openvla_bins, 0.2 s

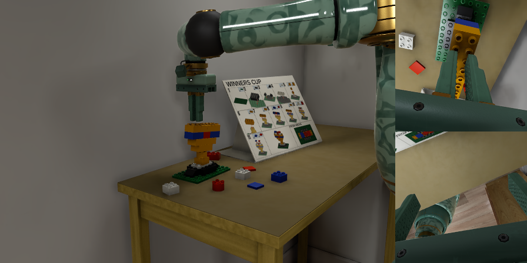R 533 -332 1341, 2 98 19, 81 -13 57, 110. L -4 -42 1028, 2 98 19, -77 -11 63, 12. Base. Camera 1134, -2 -98 -19

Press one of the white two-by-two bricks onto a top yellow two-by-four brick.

128 128 128 128 128 128 255 128 131 129 128 128 128 27 128 128 128
